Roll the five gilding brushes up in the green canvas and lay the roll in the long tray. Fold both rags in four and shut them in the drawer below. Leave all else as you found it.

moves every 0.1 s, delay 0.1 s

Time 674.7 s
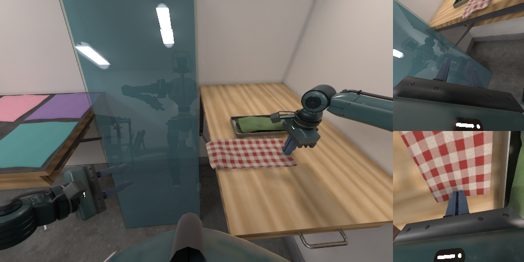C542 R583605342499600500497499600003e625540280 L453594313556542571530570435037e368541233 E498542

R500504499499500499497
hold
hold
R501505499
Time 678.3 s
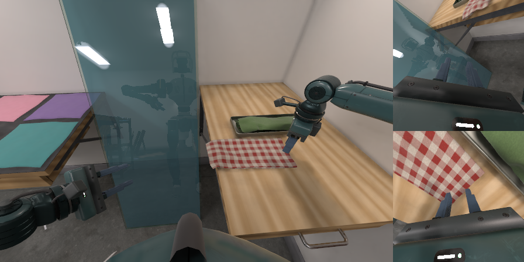C542 R581599342497600499564503577034e624539281 L453594313556542571530570435037e368541233 E498542

R499501501499518500500
R499501501500517501505
R499501501500517501500
R499500500500518500505
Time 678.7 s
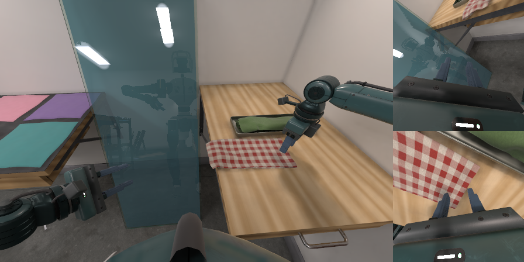C542 R581600342496600499579504561044e624539281 L453594313556542571530570435037e368541233 E498542

R499500501500518500500e501497500
R499501501499518501503
R499503501499518501500
R499505500499518500500
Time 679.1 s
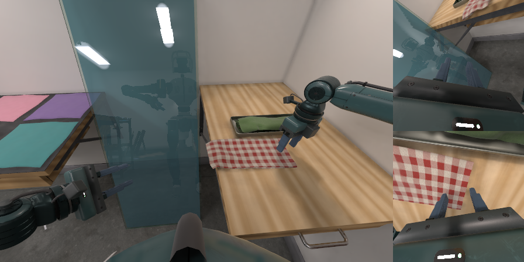C542 R581600343495600499594505535052e624539281 L453594313556542571530570435037e368541233 E498542

R499507500499517500500
R499508500499517501500
R499507500500514501500
R499505500500510500500
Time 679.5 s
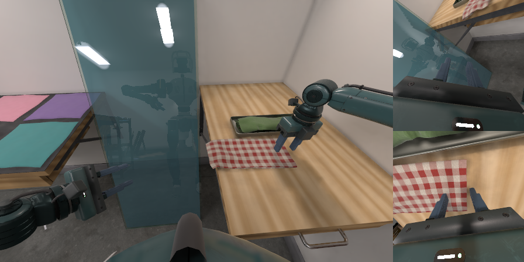C542 R580603343494600499599506510052e624540281 L453594313556542571530570435037e368541233 E498542

R500503500500505500500
hold
hold
hold
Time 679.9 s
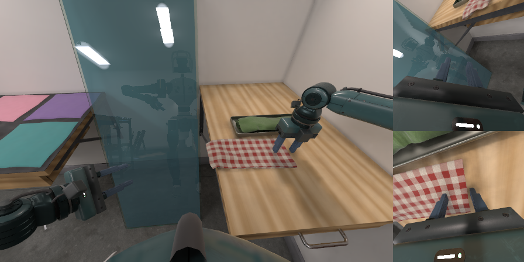C542 R580604343494600500600506504052e624541281 L453594313556542571530570435037e368541233 E498542

hold
R499502499
R499505499
R499506500
R499505500500501500500
R499504500
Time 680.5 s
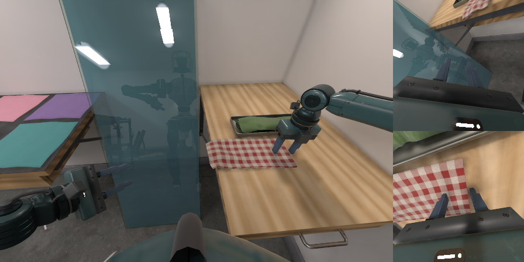C542 R580605343494600500600506504052e624541281 L453594313556542571530570435037e368541233 E498542

hold
hold
R500504500499500501496
R499504500
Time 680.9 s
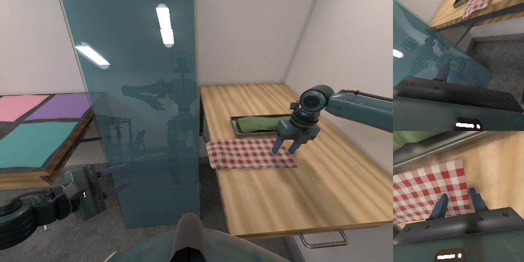C542 R580606343495600500600505503052e624541281 L453595313556542571530570435037e368541233 E498542

R496504499499499501495
R495504499
R493503499500499502495
R493503499500500502500
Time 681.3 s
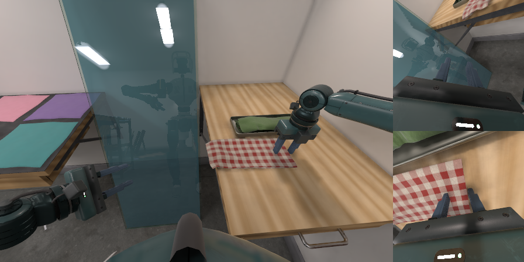C542 R580606343496600500600504503041e624541282 L453594313556542571530570435037e367541233 E498542

R495503499499500502493
R495503499
R495503499499499501495
R495504499
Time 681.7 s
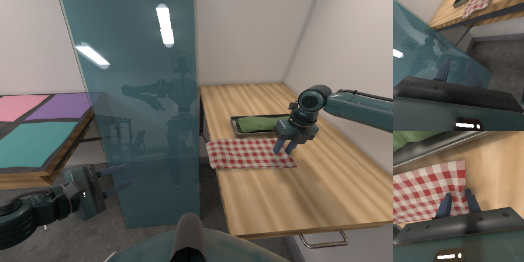C542 R579606343495600500600505503030e623541282 L453594313556542571530570435037e367541233 E498542

R495503499500500501496
hold
R497504500500500501495
R497504500
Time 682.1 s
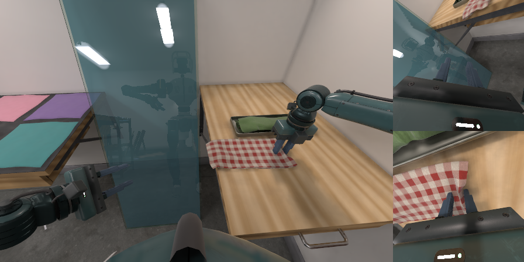C542 R577606343494600500600506503021e623541282 L453594313556542571530570435037e368541233 E498542

R497504500499500500496
hold
R498504499499500500495
R497504499
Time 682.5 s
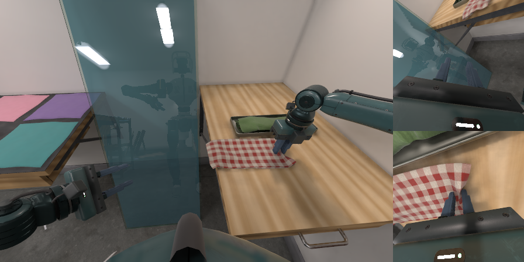C542 R576606343494600500600506503013e623542283 L453594313556542571530570435037e368541233 E498542

R497504499500500500496
R497504499
R497504499499500500497
R497504499
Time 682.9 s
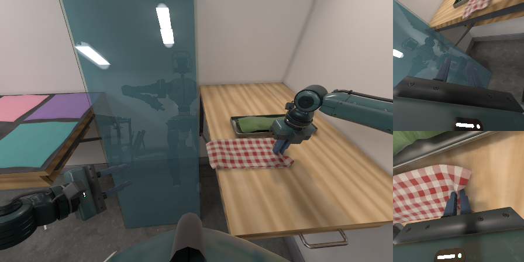C542 R575606343494600500600506503006e623542283 L453594313556542571530570435037e368541233 E498542

R497504499499500500497
R497504499
hold
R498504499
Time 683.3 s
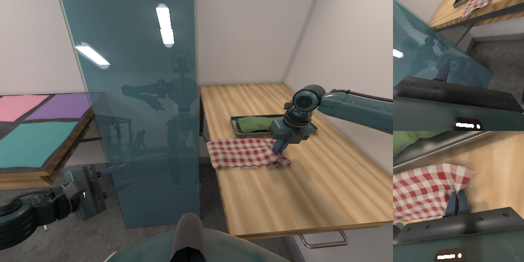C542 R574606343494600500600506503005e622542284 L453594313556542571530570435037e368541233 E498542

hold
R499504499500500500504
hold
hold
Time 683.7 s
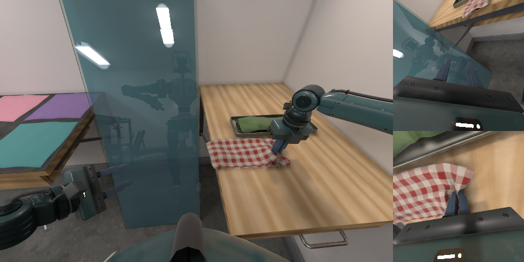C542 R574606343494600500600506503006e622542284 L453594313556542571530570435037e368541233 E498542

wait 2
R501500499499500501500
R501496499499500502500
R502490500499500503500
R503484500499499503500
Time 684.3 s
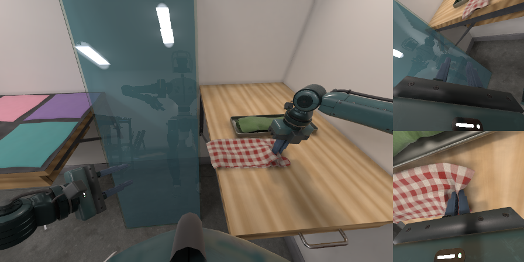C542 R574604342492600499600508503006e623541283 L453594313556542571530570435037e367541233 E498542

R501482500499499503500
R498482500500500502500
R495482500500500502500
R495483500500500502500
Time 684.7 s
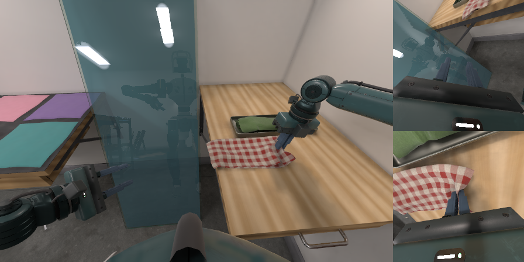C542 R574597342488599498599512503006e624539282 L453594313556542571530570435037e368541233 E498542

R496486500
R498490500
R499495500500500501500
hold
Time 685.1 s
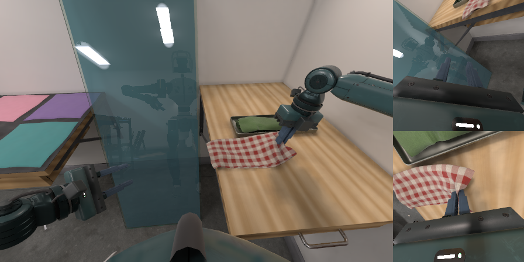C542 R573592342487599498599513503006e623538282 L453594313556542571530570435037e368541233 E498542

R500500500
hold
hold
R497498500500500498500
R493495500500500496500
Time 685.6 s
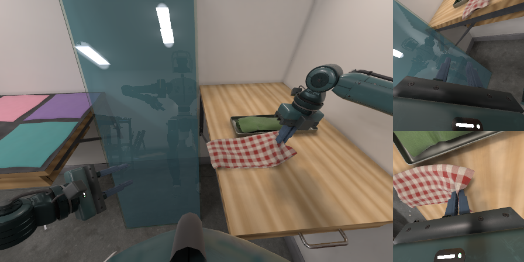C542 R573591342486599498599514503006e623538282 L453594313556542571530570435037e368541233 E498542

R488491500501500494500
R485489499501500493500
R483488499501500493500
R483488500501500492500
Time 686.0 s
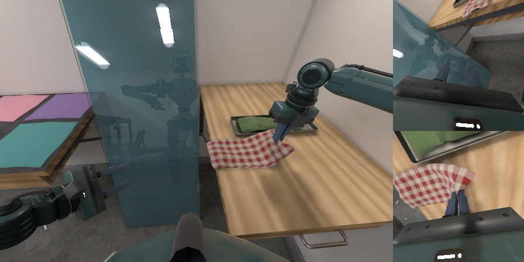C542 R567588342495600499600505503006e619536287 L453594313556542571530570435037e368541233 E498542

R483489500501500491500e484487517
R482491499500500489500e481487519
R482492499500500489500
R482493500500500489500
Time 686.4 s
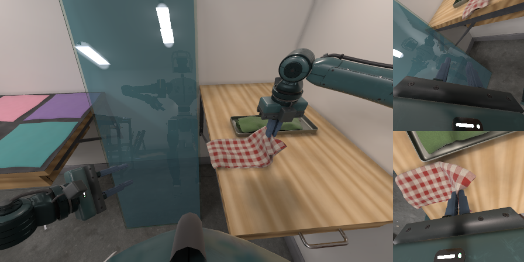C542 R560583342509600500600491503005e612531295 L453594313556542571530570435037e368541233 E498542

R482494500501500488500
R481495499501500487500
R481497499500500487500e471487518
R481499499500500487500e466483518
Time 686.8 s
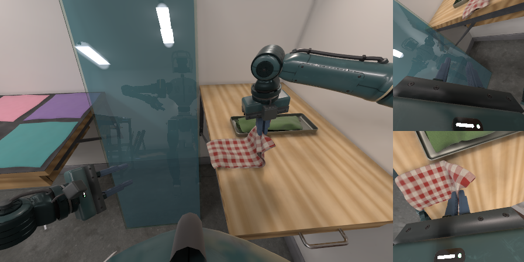C542 R552581341526597501597474503005e600527303 L453594313556542571530570435037e368541233 E498542

R481500500500500487500e464481516
R481501500501500487500e462481514
R482503499501499487500e461483512
R483506499500499487500e459488511
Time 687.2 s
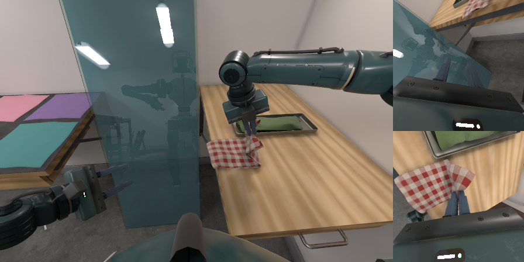C542 R544581341544590501590456503005e585520309 L453595313556542571530570435037e368541233 E498542

R483508499500500486500e457490509
R483509499500500486500e455491507
R483510499501500487500e455493505
R485511499501500488500e457498503
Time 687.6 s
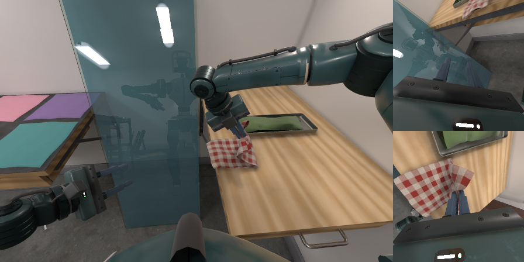C542 R537585341561579502579439503005e566516312 L453595313556542571530570435037e368541233 E498542

R486512499501500488500e460506503
R486512500500500488500e464512502
R489511499500500491500
R492508499500500493500
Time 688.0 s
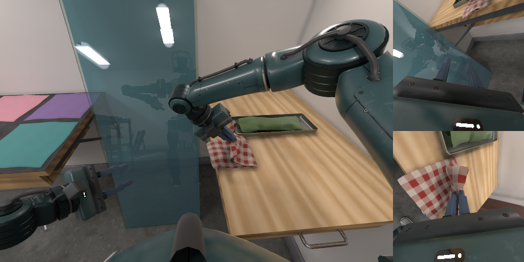C542 R532589341572569502569428502005e554519313 L453595313556542571530570435037e368541233 E498542

R496504500
hold
hold
hold
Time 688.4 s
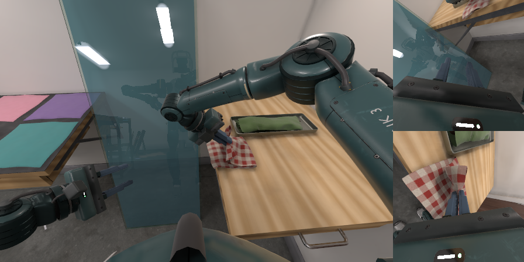C542 R530591341576564502564423502005e549522313 L453595313556542571530570435037e367541233 E498542

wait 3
R499501500500499498500
R498502500500499497500
R496504500500500495500
R495505500500500495500
